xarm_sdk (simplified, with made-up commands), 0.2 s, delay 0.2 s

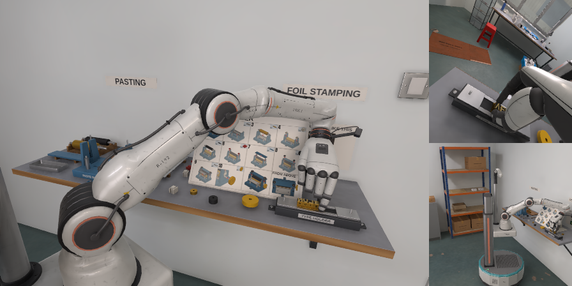R 571 -352 57, -5 -4 -100, -96 -29 6, 7, tips 23 47 175, 23 86 178, 9 65 89, -14 61 79, -31 59 72. Base. Camera -119 -447 452, 76 56 -33, 60 -80 2
arm.set_servo_cartesian([571.5, -351.7, 56.5, 176.4, -1.5, -73.1])
arm.set_gripper_position(42)
arm.move_thumb(22.8, 47.3, 175.4)
arm.move_index(22.5, 86.1, 177.8)
arm.move_middle(8.8, 64.5, 89.3)
arm.move_ring(-14.0, 60.9, 79.5)
arm.move_little(-31.0, 59.1, 71.8)
base.move(0.0, 0.0, 0.0)

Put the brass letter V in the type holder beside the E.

arm.set_servo_cartesian([571.5, -351.4, 55.4, 176.3, -1.3, -73.1])
arm.set_gripper_position(157)
arm.move_thumb(21.3, 33.3, 176.3)
arm.move_index(21.6, 96.4, 177.6)
arm.move_middle(8.8, 63.1, 100.2)
arm.move_ring(-13.9, 58.1, 88.1)
arm.move_little(-30.3, 56.4, 80.2)
base.move(0.1, -0.1, 0.0)
